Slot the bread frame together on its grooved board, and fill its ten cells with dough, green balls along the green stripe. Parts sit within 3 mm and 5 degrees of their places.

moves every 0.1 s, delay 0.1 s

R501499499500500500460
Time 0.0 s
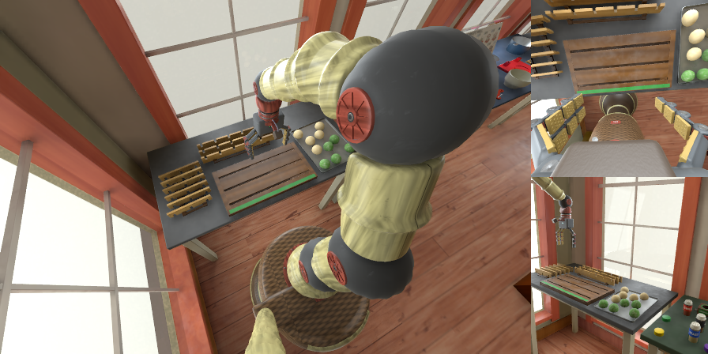C560 R505651370500600501591500540132e535528285

R498503504500504500460
R493509512500509500460
R489515519500514500500
R486519524500517500500
R485520525501519501460
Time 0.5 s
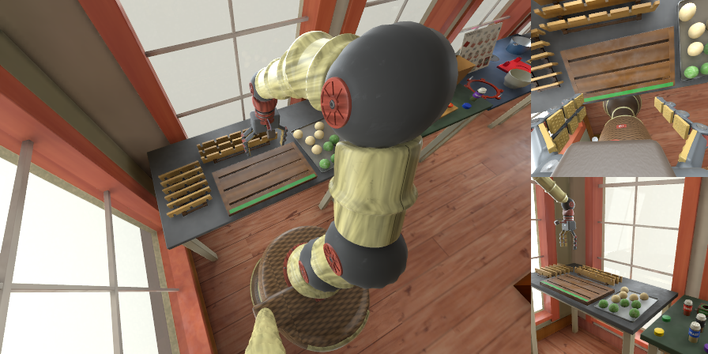C560 R501657377501600500597499524124e531531294

R485519525501520501460
R485519524501520501460
R485519525501520500460
R485520525501519500460
R485520526501519501460
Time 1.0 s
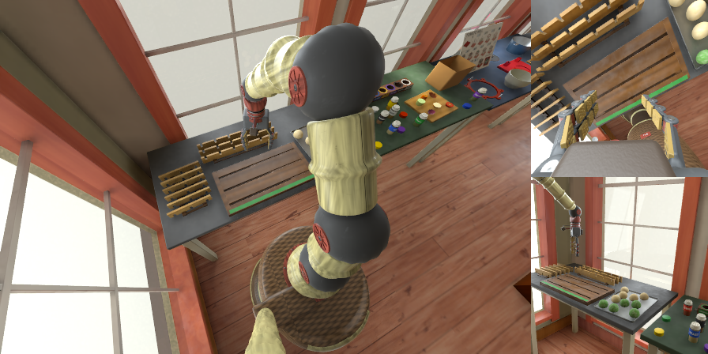C560 R493667390501600500599499489080e524538309

R485520525501519501460
R485519525501519501460
R484519525501519500461
R484520525501520500500
R485520525501520500500
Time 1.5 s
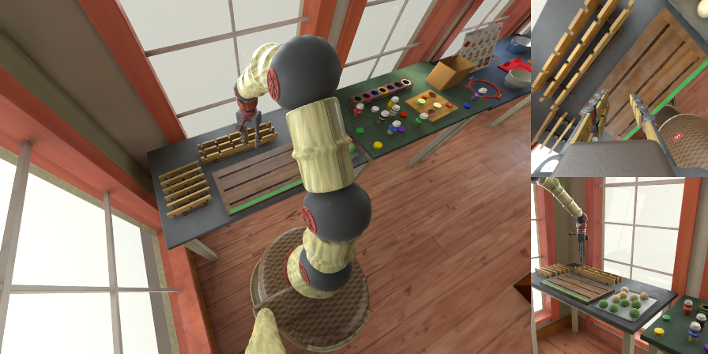C560 R484678402501600500590500457034e517547323

R485520525501520501500
R485519525501519501500
R485519525501519501500
R485519525501519501500
R485520525501520501500
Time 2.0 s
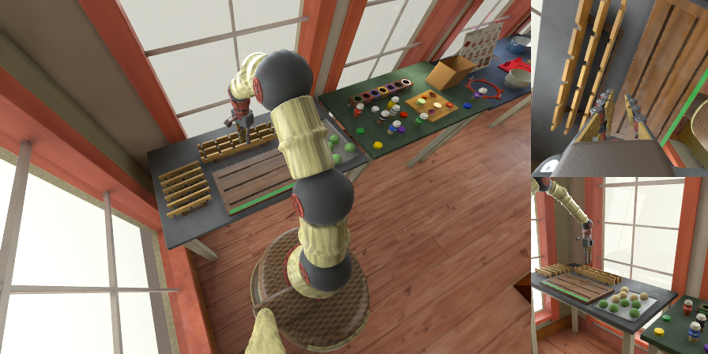C560 R476689415500600500571500429023e511559335

R485520525501520500500
R484520526501519500500
R486517523501517500500
R489515519501515501500
R493509512501511501500
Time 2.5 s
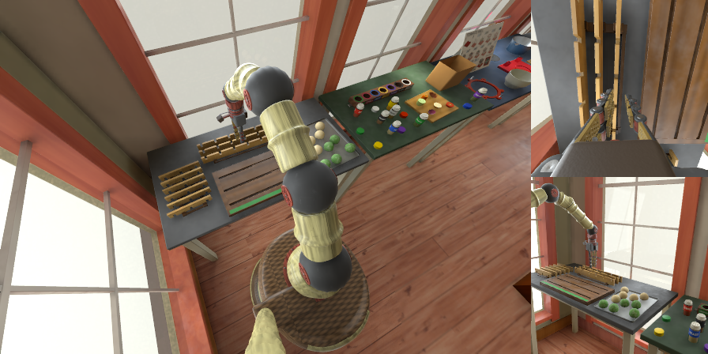C560 R469699427501600500545500411023e505573345

R498503505
hold
hold
hold
R501499500
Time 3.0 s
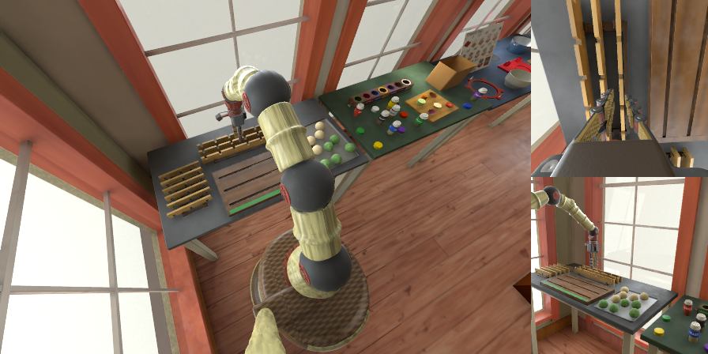C560 R467700428500600501541501409023e505574346

hold
R502498500
R502497500
hold
hold
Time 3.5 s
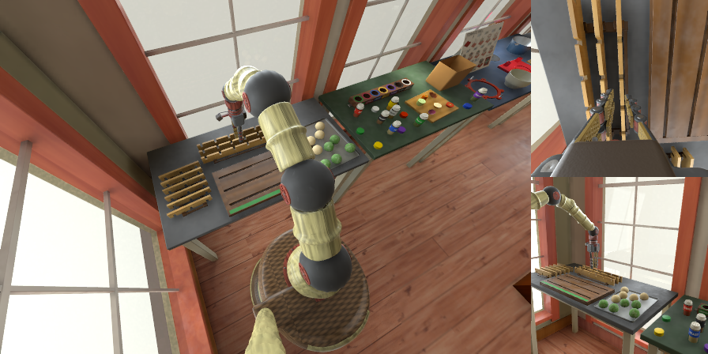C560 R468700428500600501541501409023e505574346

hold
R502511497
R503523496
R504533495
R503531498
R502528498
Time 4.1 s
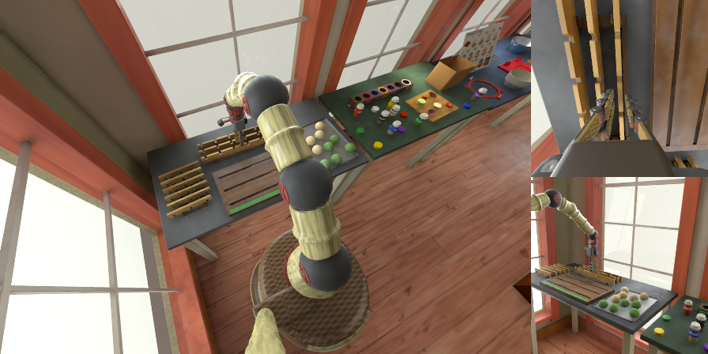C560 R468711427500600501541501409023e504580349

R502522498
R501512499
hold
hold
R501498499500500500477
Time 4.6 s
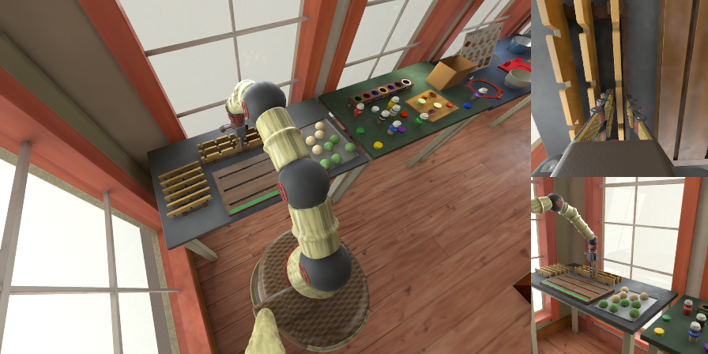C560 R468718427500600501541501409023e503583350

hold
hold
hold
hold
hold
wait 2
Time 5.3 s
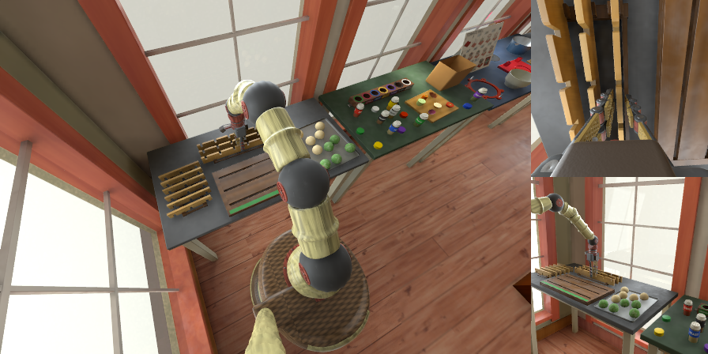C560 R468718427500600501541501409021e503584350

hold
hold
hold
hold
hold
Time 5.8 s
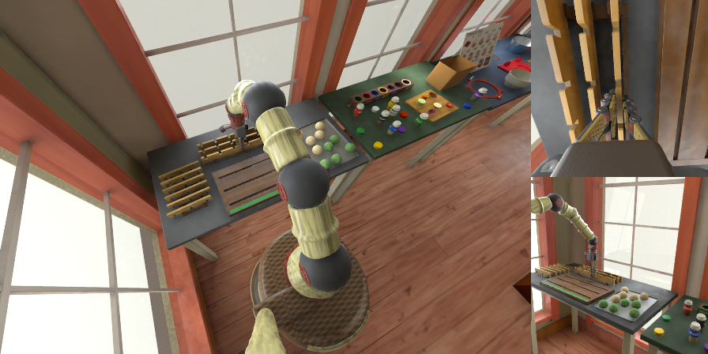C560 R468718427500600501541501409010e503584350

hold
hold
hold
hold
R502498499
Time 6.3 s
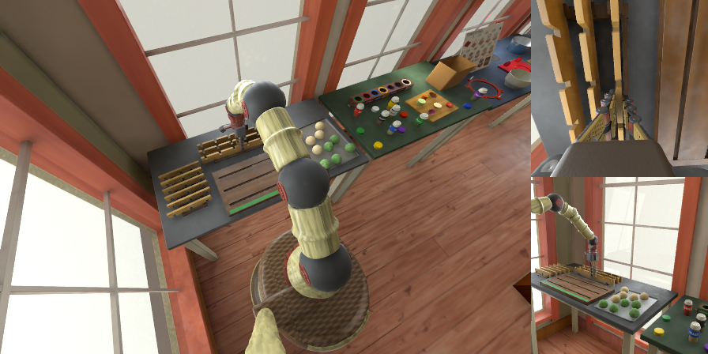C560 R469718427500600501541501409010e503584350

R502497499
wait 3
R501483499
R503468497
R510458486499500500500
R520462471498499499500
R529476458497499499500
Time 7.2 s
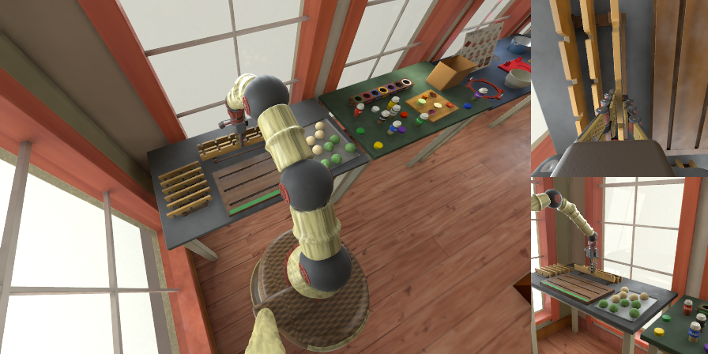C560 R471707423500600500541500409010e507572344

R533488452497499499500
R535498449496500498500
R535499449496500498500
R535499448496499498500
R536498448496499498500
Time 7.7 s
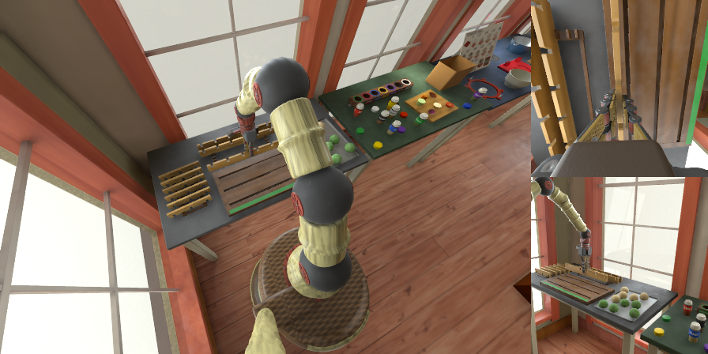C560 R487703400502600496542495410010e514558333

R535497449496499498500
R535498449496499498500
R535499449496499498500
R534499451496500498500
R527498460497500499500
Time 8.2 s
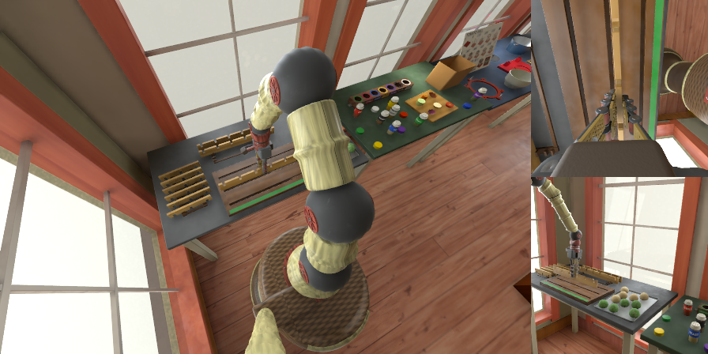C560 R504703376505599491544489411010e522549322

R520498471498500499500
R510498485
hold
R500498500
hold
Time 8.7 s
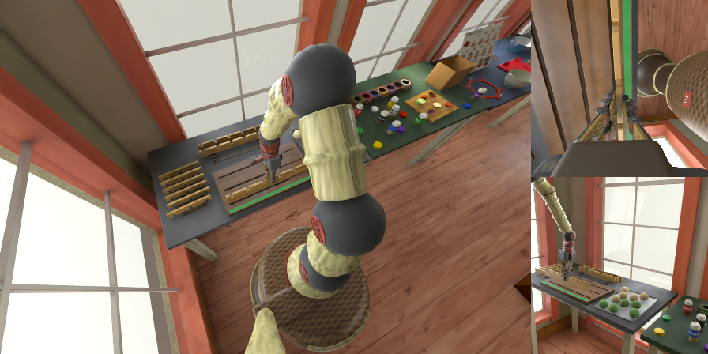C560 R510703366506599488544487411010e524547319

hold
R501510500
R500522501
R500527501
R499520502
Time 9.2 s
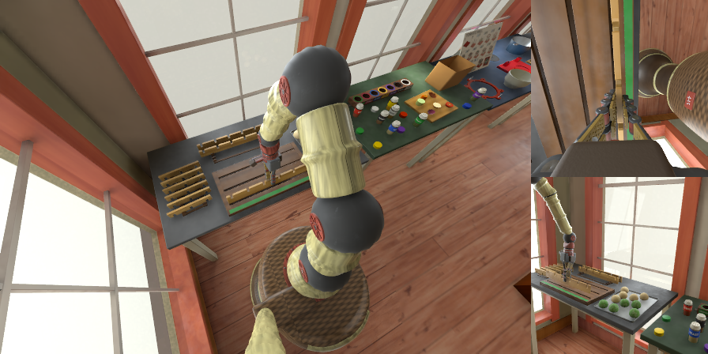C560 R510709367506599488544486411010e522552324

R501512499
R501505499
R502501501
R503500502502500501500
R503501500505500502500
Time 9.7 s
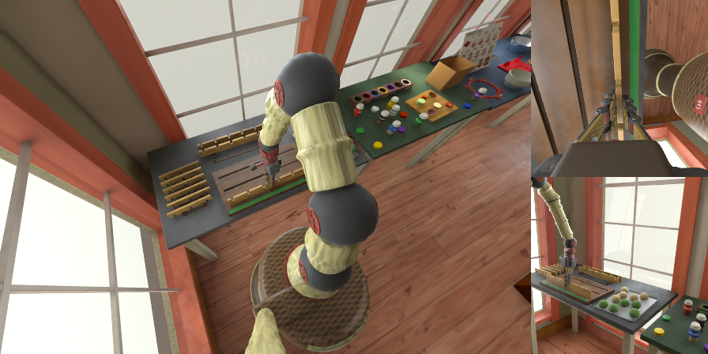C560 R510714367506599489544487411010e522554326

R503502498508500504500
R503503496508500504500
R502502496507500504500
R502501498
hold
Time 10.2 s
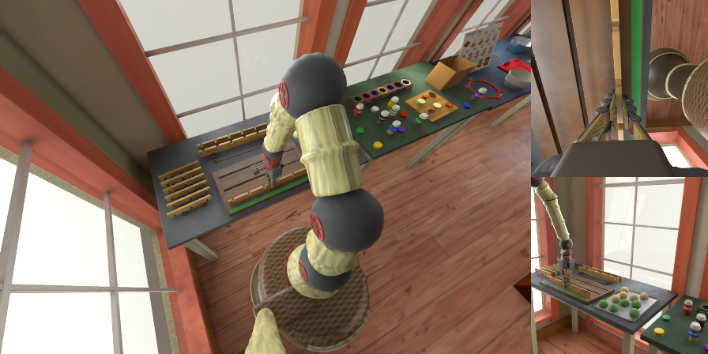C560 R511716366500600501544501410010e524552323

R501499499
hold
hold
R501499499500500500513
hold
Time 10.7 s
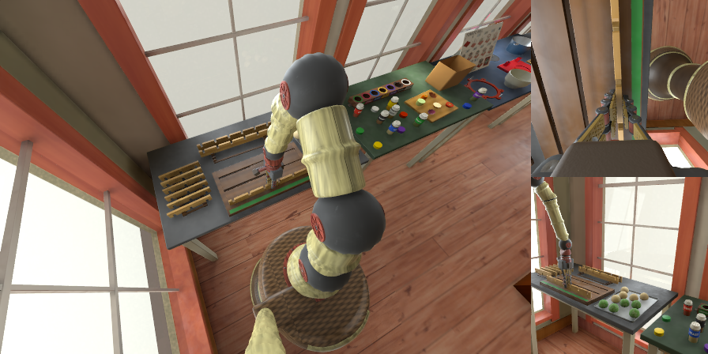C560 R511716366500600500544500410010e524552323

hold
hold
hold
hold
hold
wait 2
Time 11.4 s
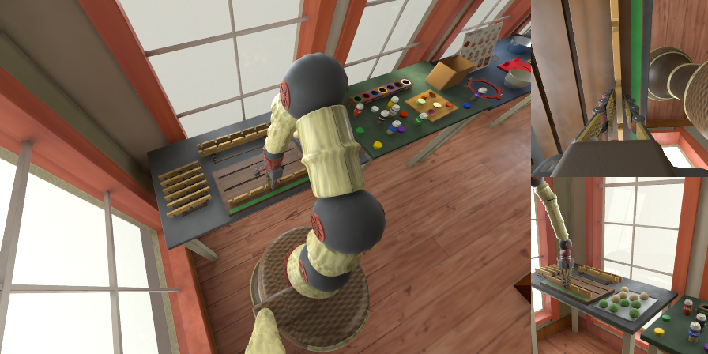C560 R511716366500600500544500410023e524553323

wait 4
R501498499
hold
hold
hold
R501486499
R500473501
R496460507
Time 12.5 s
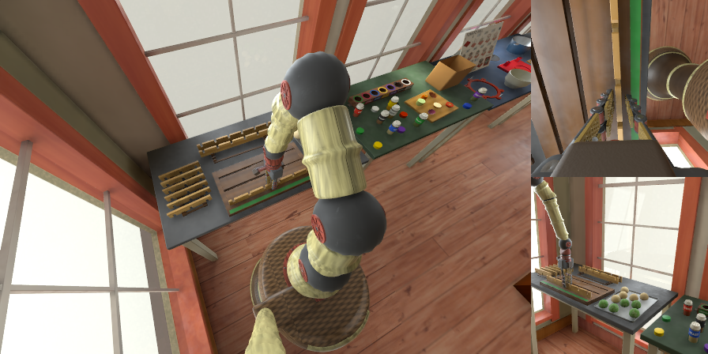C560 R511711366500600500544500410023e525549319

R490459515
R481472529
R474489540
R470501546500501500500
R469501549
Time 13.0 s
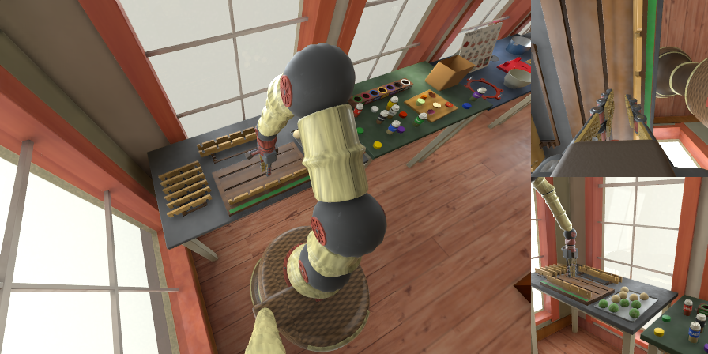C560 R501701381501600500544500410023e522549321

R471500546
R471499545
R471499545
R470499547500501501500
R470500547
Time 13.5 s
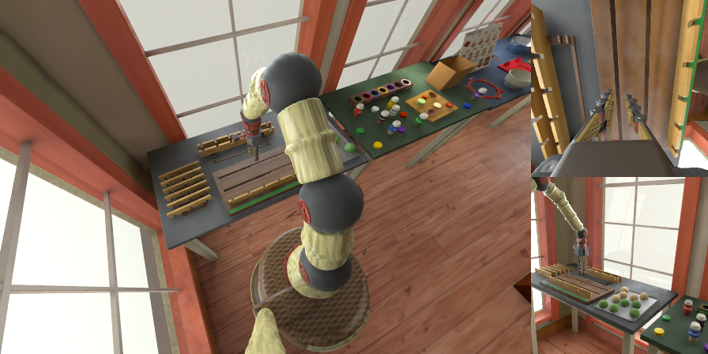C560 R486701404501600500543500410023e514559334

R470501546
R471500546
R471499546
R471499545501501501500
R472500542
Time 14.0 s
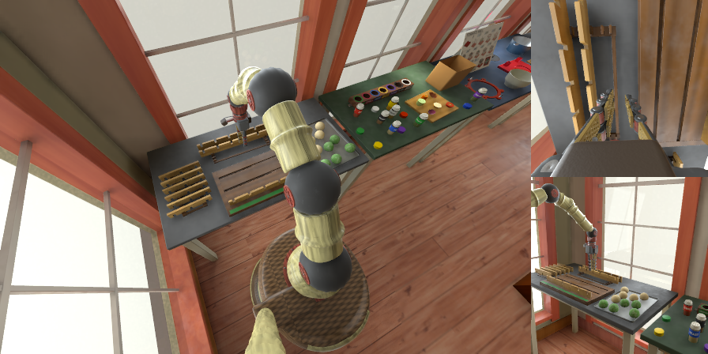C560 R470702427500600499542499409023e506575346

R478500534
R485499524
R494498512
hold
hold
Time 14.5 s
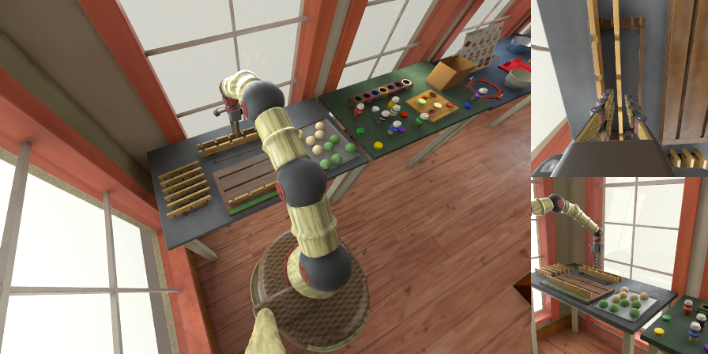C560 R463702437500600500542500409023e502584352

R502498499501500500500
hold
hold
R501509499
R501518499
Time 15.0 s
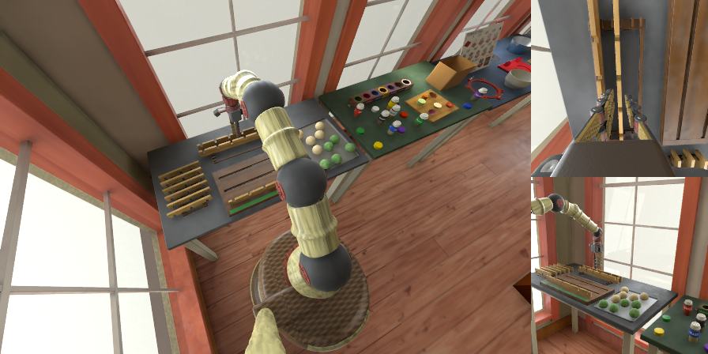C560 R463703438500600501542501409023e502585352

R502526498
R501525499
R502523499
R501519499
R501509500
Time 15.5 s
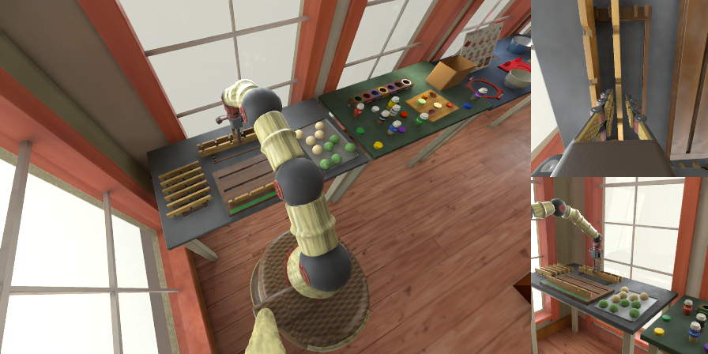C560 R463716437500600500542500409023e501592354

hold
hold
R502498499500501500477
hold
hold
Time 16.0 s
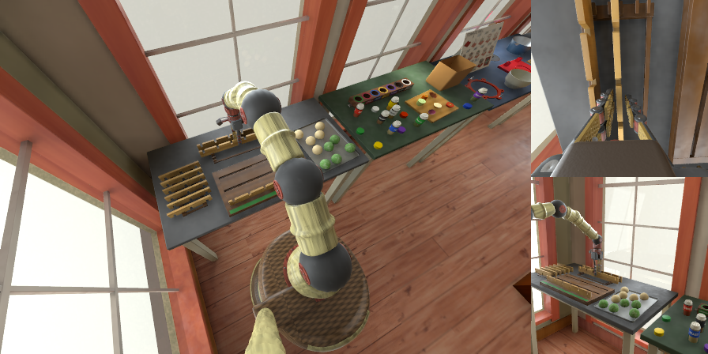C560 R463717438500600500541500409023e501593355

R501498499
hold
hold
hold
hold
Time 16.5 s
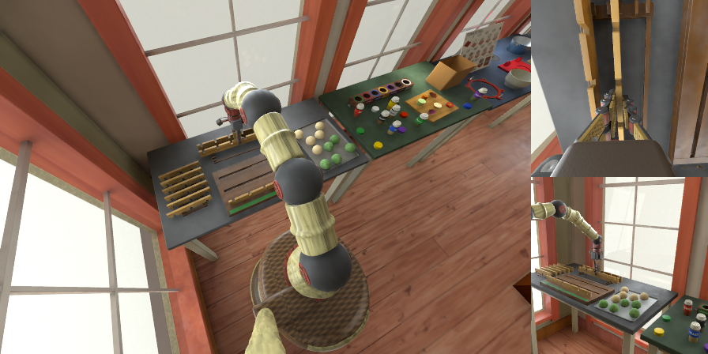C560 R463717437500600500541500409010e501593355

hold
hold
hold
hold
R501485500
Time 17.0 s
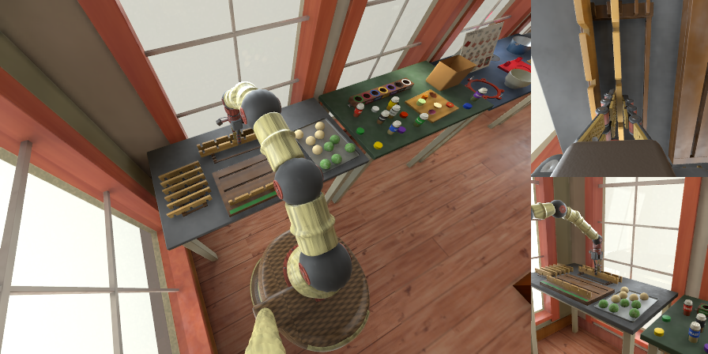C560 R463717437500600500541500409010e501593355

R502473498
R508460490
R516461478499499500500
R524472466498499499500
R529486459496499498500
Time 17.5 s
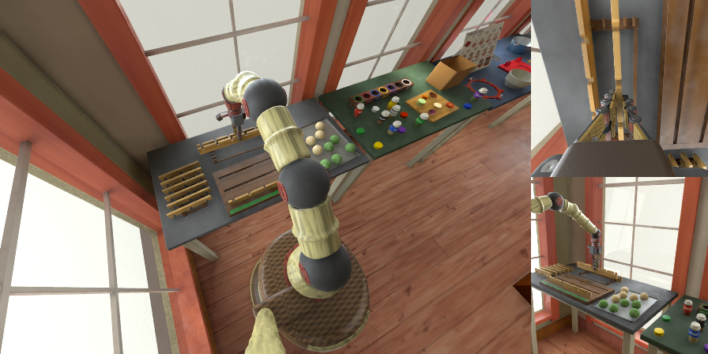C560 R468702431500600500542500409010e505578348

R533498454495500498500
R532498455496499498500
R532498454496499498500
R532497453496499498500
R533498453496500499500
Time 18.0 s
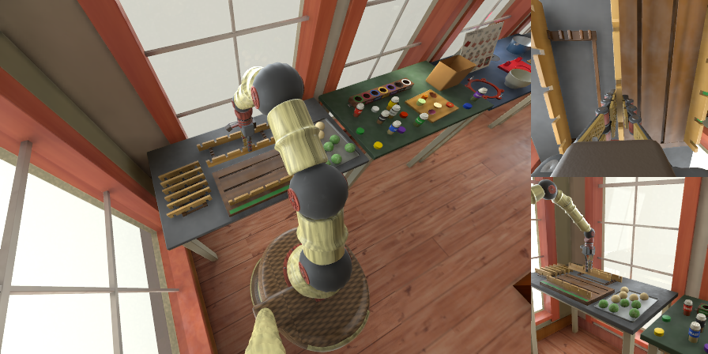C560 R484702408503600494543493410010e512564338

R533498454496500499500
R532498455496499498500
R530498458
R524498466497499498500
R517498475
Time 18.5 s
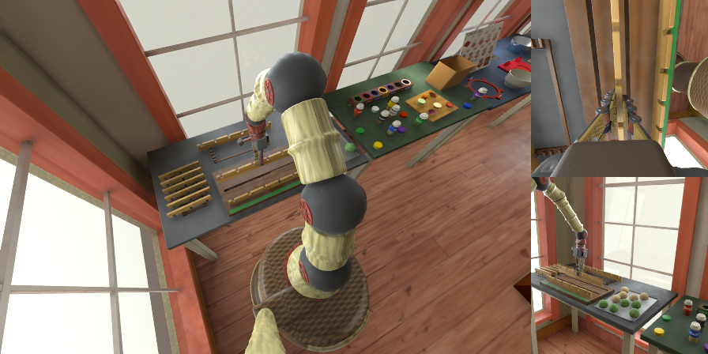C560 R499702388505599490544488411010e518555329

R508498488
hold
R501498500
hold
hold
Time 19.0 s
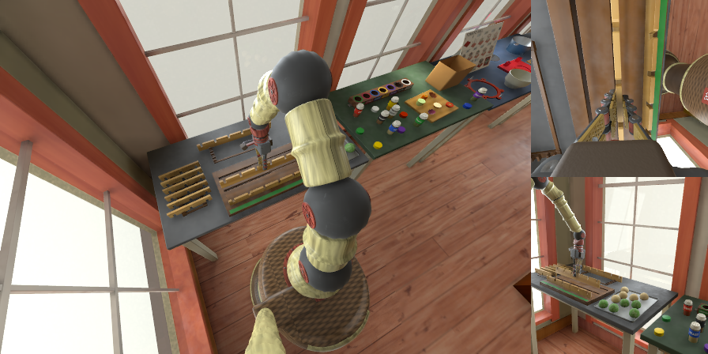C560 R501703385506599488544487411010e519554328

R502510499
R503521500
R503526499
R501520500
R501512499
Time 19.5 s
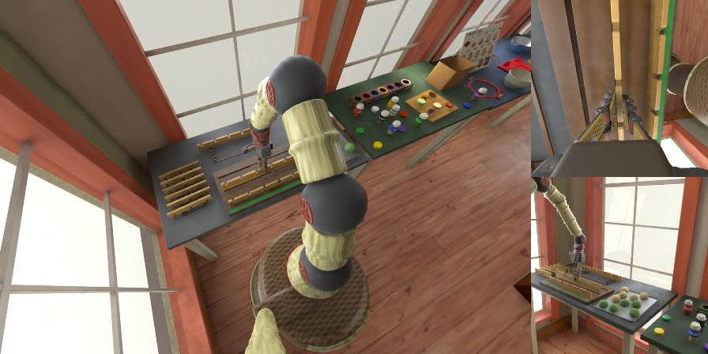C560 R501712385506599488544486411010e518560333

R501506499
R502501501501500500500
R504500501503500501500
R504501500506500502500
R503501497508500503500
